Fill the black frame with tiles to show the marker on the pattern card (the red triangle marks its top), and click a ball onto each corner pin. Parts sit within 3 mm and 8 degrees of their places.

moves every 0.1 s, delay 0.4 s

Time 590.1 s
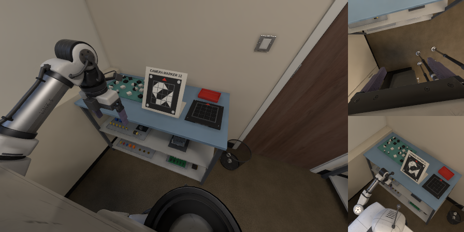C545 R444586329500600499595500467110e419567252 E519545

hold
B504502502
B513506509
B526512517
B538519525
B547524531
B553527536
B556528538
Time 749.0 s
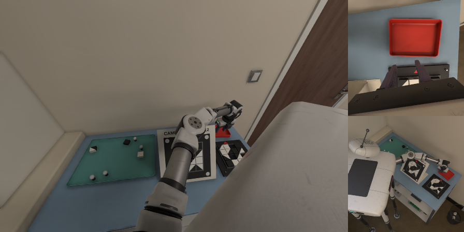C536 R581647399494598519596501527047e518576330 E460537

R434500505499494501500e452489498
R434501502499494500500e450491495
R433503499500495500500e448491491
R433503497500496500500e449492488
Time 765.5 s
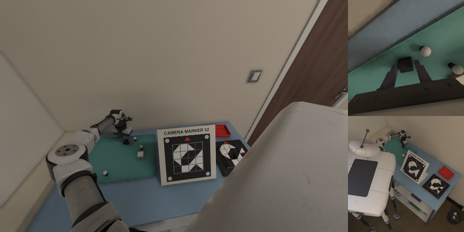C536 R420664390500600499599499484047e423583302 E460537

hold
hold
hold
R500500500500500500463
hold
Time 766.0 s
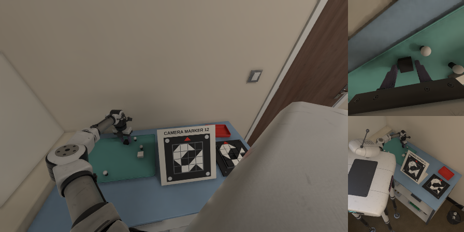C536 R420664389500600499599499484047e423583302 E460537

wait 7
R500490500
R502478500e499485498
R514465499500502500500e498475495
R529459497500503500500e498472495
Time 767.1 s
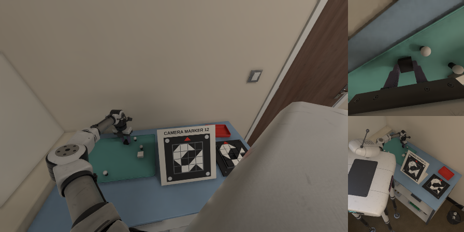C536 R420664389500600499599499484035e423583302 E460537

R545465496500504500500e500474496
R556477495500504499500e503480500
R562482495500504499500
R563483496499504500500
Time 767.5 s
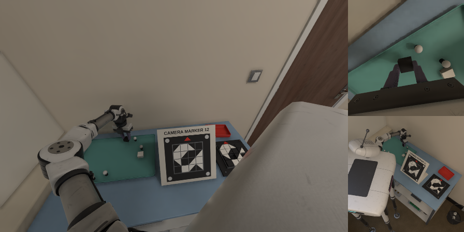C536 R426651389500600499598500481035e422574301 E460537

R563484497499504500500e514488512
R563484498500503499500e517486514
R563483498500502499500e519488516
R563483498e522489518
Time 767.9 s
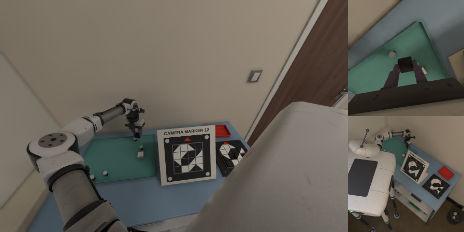C536 R447643387500600499597500477035e423568301 E460537

R563483499500501500500e526489520
R563483500500501500500e529489520
R563483500e531493521
R563485500e534494521
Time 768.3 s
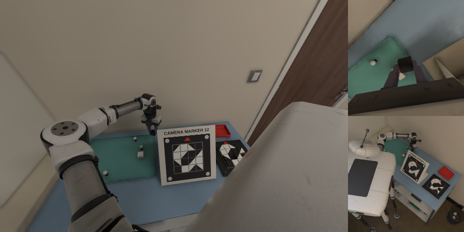C536 R473636386500600499596500473035e430563306 E460537

R563485500500499500500e536494520
R563485500500498500500e539494519
R564487498500498499500e541496518
R564490498500497499500e543497516
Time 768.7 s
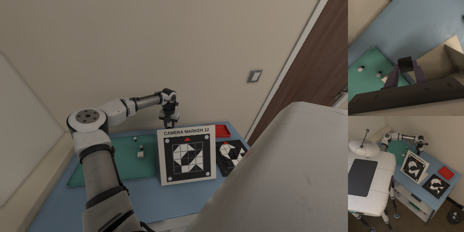C536 R500629385500600499596500472035e442558315 E460537

R564492497500496500500e546499515
R564494495500495500500e547501513
R564499492501494500500e546503510
R563503489501494500500e547504508
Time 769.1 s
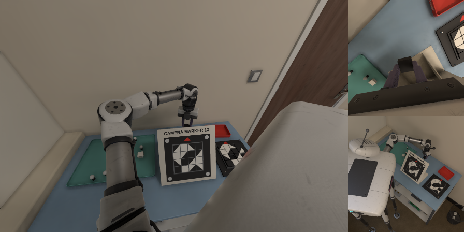C536 R530623385500600499597500475035e463556325 E460537

R561509486500493500500e547507506
R558515482500492499500e543508504
R554523477500491499500e538510502
R549528473500490500500
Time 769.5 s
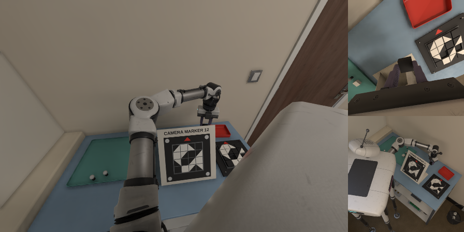C536 R554622382499600499598501482035e479556329 E460537

R543535471500490500500
R536540470501491500500
R527545470500492499500e517518501
R520543473500493499500e513515500
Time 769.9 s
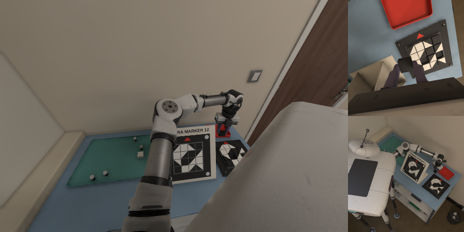C536 R580631372499600499600501497035e501561331 E460537

R512534481500495499500e508511500
R507522488500497500500e505509500
R502510494
hold
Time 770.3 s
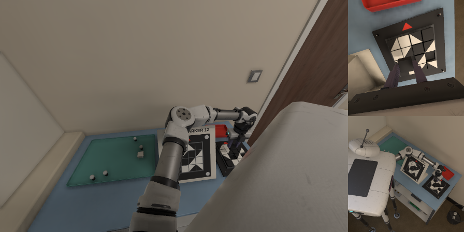C536 R592649360499600499600501509035e509569331 E460537

hold
R500500501
hold
R500501500
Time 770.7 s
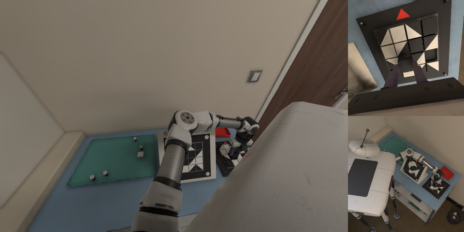C536 R594655356499600499599501512035e511571331 E460537

R500505500
R499509500
R499510500
R500509500
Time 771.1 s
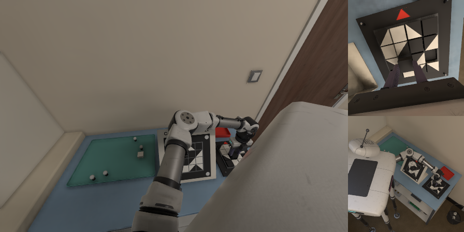C536 R594655356499600499599501512035e511572331 E460537

R500508500
R500507500
R500505500
hold
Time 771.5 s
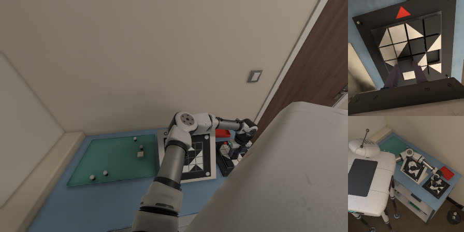C536 R594658356499600499599501511035e511573331 E460537

hold
hold
R500500500500500500515
R500500500500500500512
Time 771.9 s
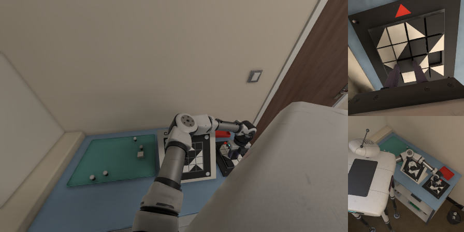C536 R594661356499600499599501511035e511575331 E460537

hold
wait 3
R501495502
R502487506
R499480519500502500500e504493499
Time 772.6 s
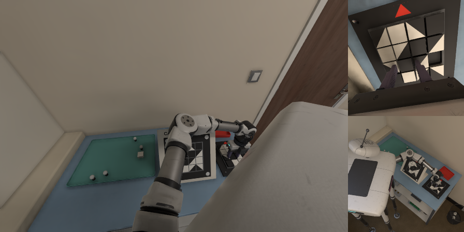C536 R594661356499600499599501512047e511575331 E460537

R492477538500504500500e503496499
R483479552500504500500e503501500
R474485556500504500500e499504500
R466490555500505500500e498505501
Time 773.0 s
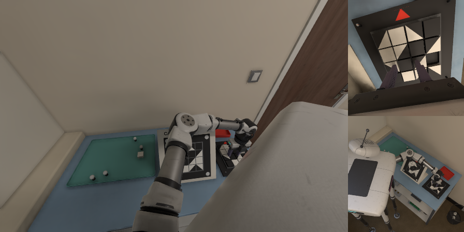C536 R594657358499600499599501511047e512574331 E460537

R460492552501505500500e494505502
R454494546501504500500e489505504
R448496540501503500500e481505505
R443498534500502500500e475503505
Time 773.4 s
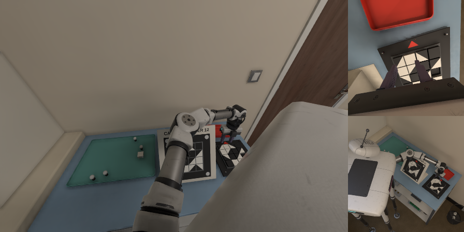C536 R584649382499600498600501504047e512575331 E460537

R440500527500502500500e467499504
R438501520
R435503513
R434503506
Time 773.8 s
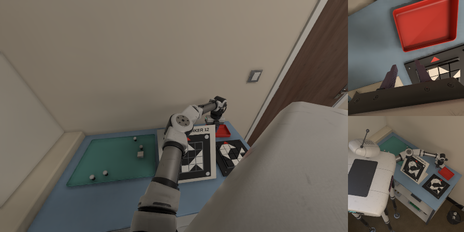C536 R563647400500600499600500499047e505576332 E460537

R434504501e446494495
R435505495500499500500e446491491
R436505490500498500500e445492487
R436506485500498500500e445491483
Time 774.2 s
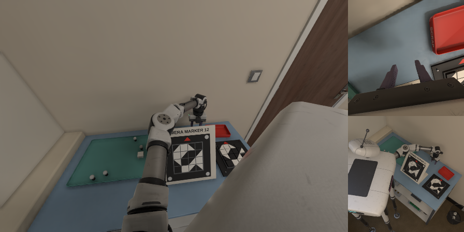C536 R536648406500600499600500498047e485576333 E460537

R437505482500497500500
R438506477499497500500
R440505473499497500500e451493473
R442505470500496500500e453490469
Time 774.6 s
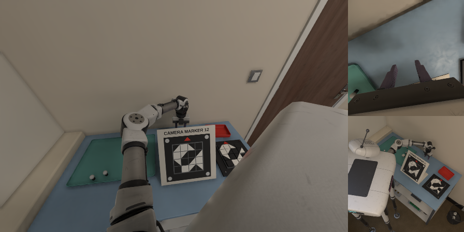C536 R509650403500600499600500500047e462572328 E460537

R444504467500495501500e456489466
R446504463499495500500e458489462
R448503460499496500500e461488459
R451504458500495500500e464491458
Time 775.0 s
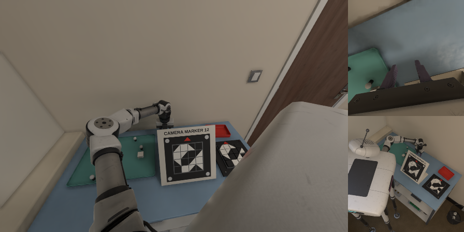C536 R486652393500600499600500504047e445570320 E460537

R456505457500495500500e468491457
R466505463499496500500e476493464
R478504473499497500500e486494476
R488502486e493497487
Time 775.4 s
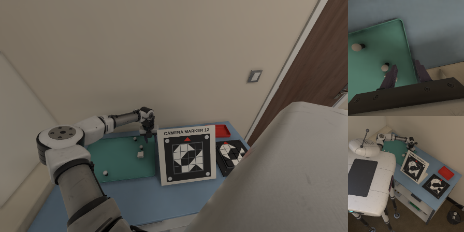C536 R464654378500600499599500511047e427565304 E460537

R495501494e497500495
hold
hold
R500500500500499500500
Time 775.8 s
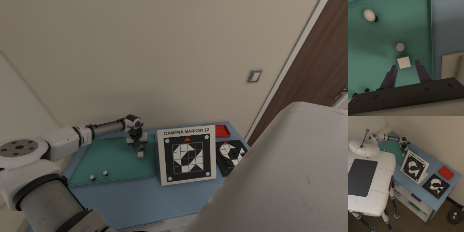C536 R451656364501600499599499516047e416561288 E460537

hold
hold
R500507500
R500514500
R500516500
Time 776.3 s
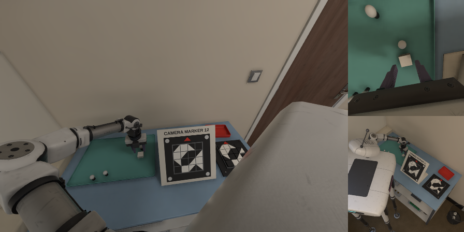C536 R450656363501600499599499517047e415562287 E460537

R500514500
R500510500
R500507500
R500504501
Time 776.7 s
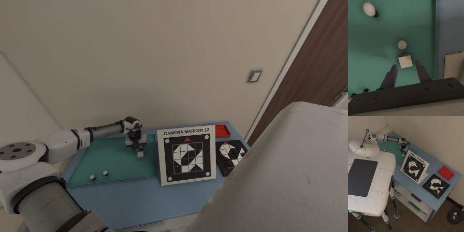C536 R450659363501600499599500517047e415565288 E460537

hold
hold
R500500499500500500460
R500500499500500500460
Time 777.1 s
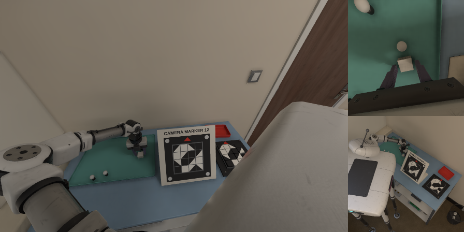C536 R450663363501600499599500517047e415567289 E460537

R500500500500500500460
hold
hold
R500500500500500500464
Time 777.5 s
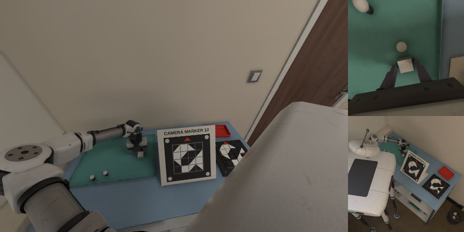C536 R450664363501600499599499517047e415567289 E460537

hold
hold
hold
hold
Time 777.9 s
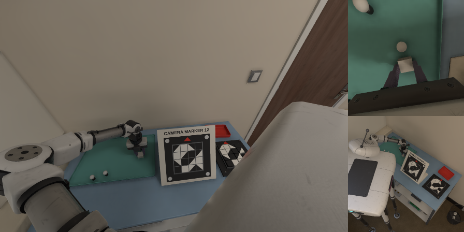C536 R450664363501600499599500517035e415567289 E460537

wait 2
R500489500e502491500
R501476502e503483498
R507460509500503500500e506480501
R515452517500506500500e511481509
R527453525500508500500e518483520
R540460528500510500500e523487527
R548466528500510500500e527491531
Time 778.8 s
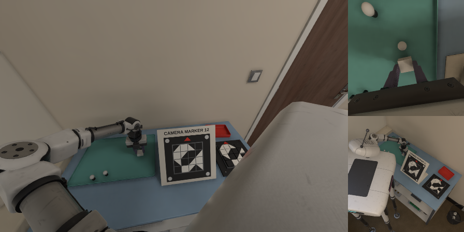C536 R451654365501600499599499516035e416561289 E460537

R552469526500510500500e530492532
R555471523500509500500e530498531
R557474520500509500500e529507531
R559478516500508500500e531506529
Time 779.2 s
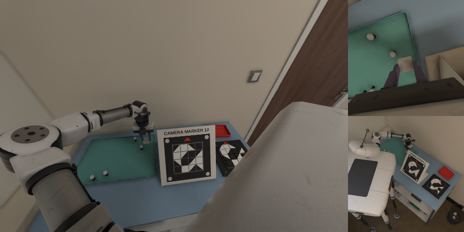C536 R466637375500600499600500502035e425555298 E460537

R560479513500507500500e536499527
R563482509500505500500e539496525
R565485506501504500500e541495523
R566489503501504500500e542497521
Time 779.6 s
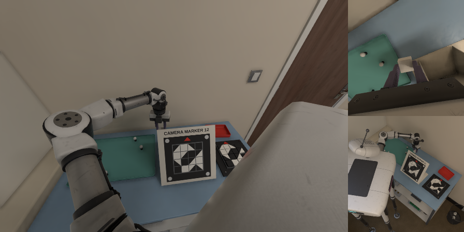C536 R490626384500600499599500489035e438556311 E460537

R566493499e542500519
R566497495e543501517
R566501492e544502515
R566505489e545504513
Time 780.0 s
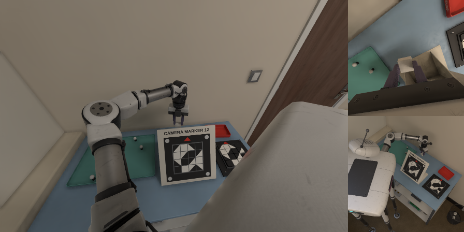C536 R517619387499600499598500482035e456554321 E460537

R565509487500498500500e546506511
R563512485500497500500e545508508
R562515484500496499500e546511507
R561519482500495499500e546512504
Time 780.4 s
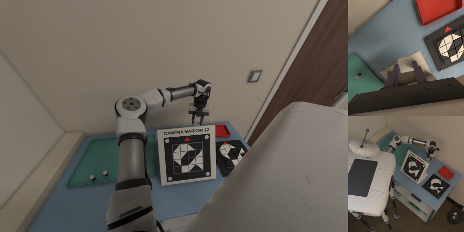C536 R542619384499600499598501482035e470555327 E460537

R560522480500494500500e546513501
R558525479501493500500e546515499
R556527479501492500500e547518497
R553531478500492499500e545520495
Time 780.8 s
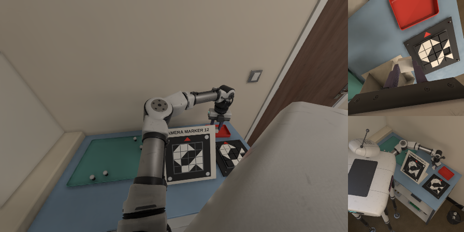C536 R568624378499600498599501487035e489558330 E460537

R551534478500492499500e544522492
R545539480501491500500e541522489
R538539482501492500500
R527531487500494499500
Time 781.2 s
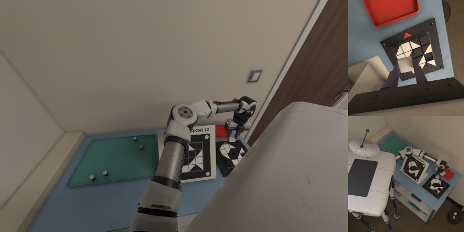C536 R595637367499600499600501499035e515567329 E460537

R516520492500496499500
R507509497
R502503498
R500500500
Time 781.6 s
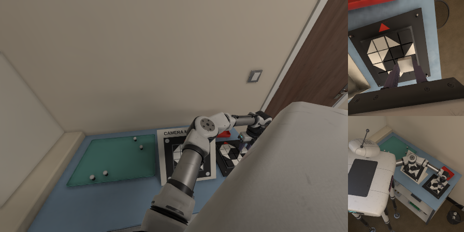C536 R610651360498600499600502509035e528574326 E460537

hold
R500500501
R500505500
R500509500
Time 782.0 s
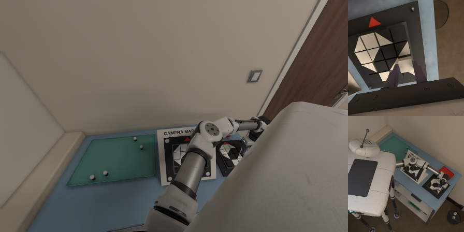C536 R613655358499600499599501512035e532578324 E460537

R500510500
R500509500
R500509499
R500508500
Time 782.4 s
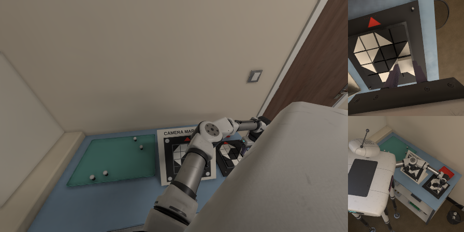C536 R613656359499600499599501512035e532579324 E460537

hold
R500501500
hold
hold
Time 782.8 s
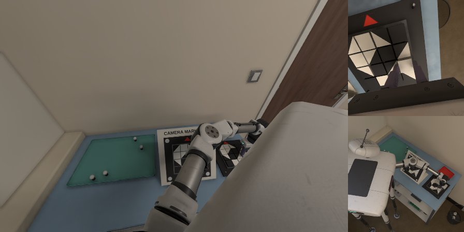C536 R613660358499600499599501512035e532582324 E460537

R500500500500500500514
R500500500500500500512
hold
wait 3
R500498499
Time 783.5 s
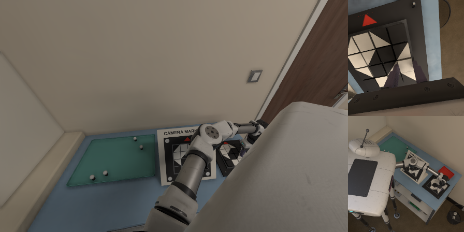C536 R613661359499600499599501512035e532582324 E460537

R500490497500501500500
R498482493500502500500e495485503
R486480481500504500500e475475509
R471483467500505500488e458472515
R458486460500505500500e448471515
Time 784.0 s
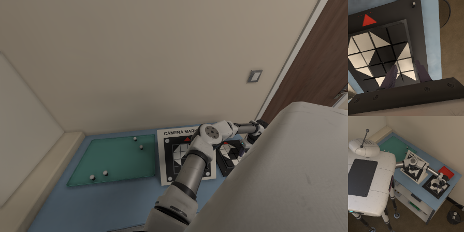C536 R613660358499600499599501511047e532581324 E460537

R453487459499505500500e446473511
R448489461499504500500e446475507
R445489464499503501500e447477503
R443488469e447476498
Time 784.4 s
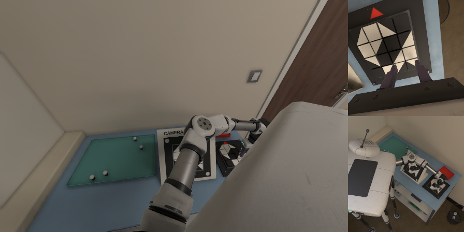C536 R607653351499600500600501506047e522573328 E460537

R442488472e446477494
R440489476499499500500e440491494
R438490479499497500500e436498491
R437491483499496500500e435502486
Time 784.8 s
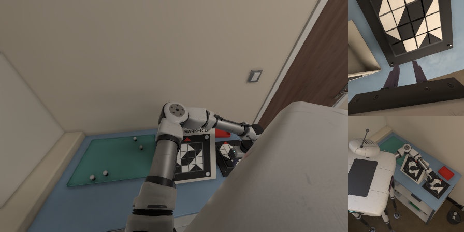C536 R583647333500600500600500500035e494559331 E460537

R437492486499496501500e433508482
R436492489499496501500e434504475
R435493491500495500500e437497466
R435495493500494500500e438493458
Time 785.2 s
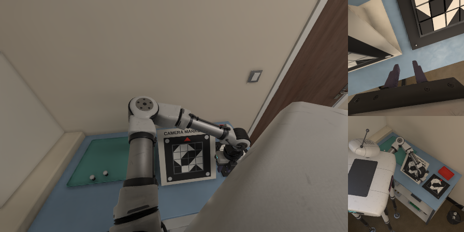C536 R561643324500600500600500502035e475556328 E460537

R435496495500493501500e440493452
R435497497500493501500e445497447
R435499499500493501500e449498442
R435500500499493500500e455499437
